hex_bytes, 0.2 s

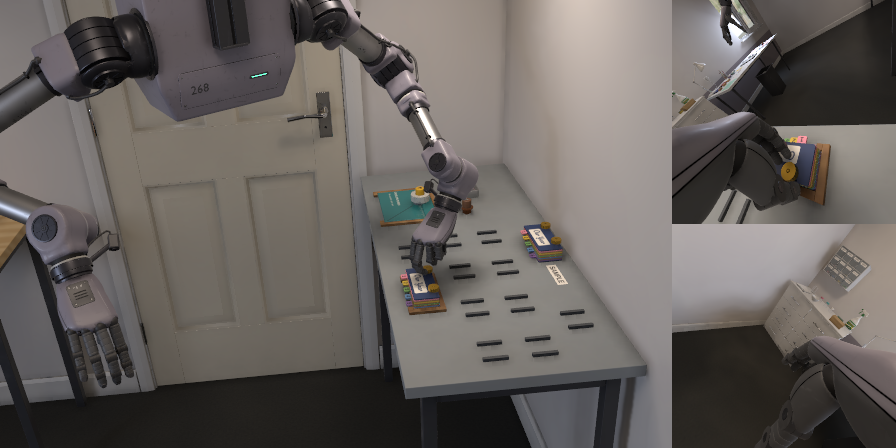R -420 681 950, 0 100 0, 53 0 -85, 96, tips 15 -12 123, 26 105 124, 5 106 125, -16 106 122, -40 102 103. L 147 855 1470, 0 100 1, 70 -1 72, 32, tips 15 -24 125, 23 -70 125, 5 -70 125, -11 -40 66, -27 -38 59. Base. Camera 1709, -4 45 89, 100 8 0

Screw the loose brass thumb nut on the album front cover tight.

8008008008008008000008008008008008008008008008008008008008008008007FB80880480380A322ABD800800800800800800800800800800800800800800800800800800
